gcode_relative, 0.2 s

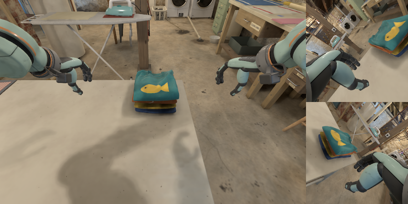R 560 -217 192, 9 3 -100, 89 44 9, 40, tips 13 13 105, 18 66 105, 4 65 105. L 567 208 193, 15 -3 -99, -98 16 -15, 40, tips 13 -13 105, 18 -66 105, 3 -66 105. Base. Head 0 28. Camera 225 0 451, 72 0 -70, 0 -100 0

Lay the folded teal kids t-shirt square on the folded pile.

T1 G91 G1 X-3.9 Y-1.4 Z0.1 A0.0 B0.3 C-0.4 S40.6
T2 G91 G1 X-3.6 Y1.8 Z-0.3 A0.0 B0.2 C-0.1 S40.6
